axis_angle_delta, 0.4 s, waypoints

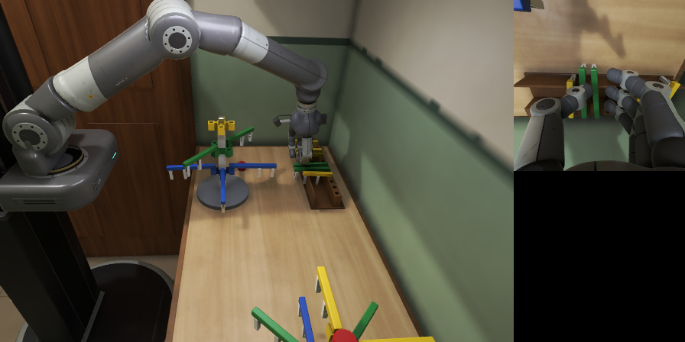R 741 191 106, 7 6 -100, -1 100 6, 20, tips 0 -23 176, 30 20 178, 0 20 178, -30 20 178. Base. Camera 514 -698 675, 7 81 -58, 100 -6 4

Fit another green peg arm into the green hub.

position: 1.7 0.1 -0.7; rotation: 0.89 -0.02 0.46 6.9; gripper: 1.0; thumb: 0.0 0.8 -0.4; index: 0.0 -0.4 -0.2; middle: 0.0 -0.4 -0.1; ring: 0.0 -0.4 -0.2
base: 0.0 0.0 0.0
